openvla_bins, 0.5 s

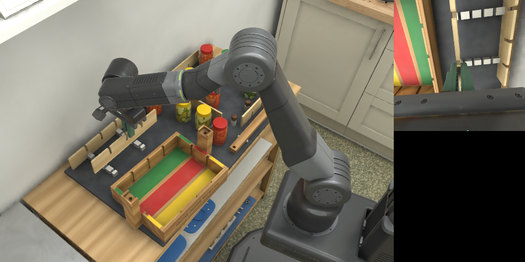R -203 3 1179, -3 64 77, -79 -49 38, 5. Base. Camera 1056, 3 -64 -77

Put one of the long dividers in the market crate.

200 172 102 128 132 135 0 128 128 128
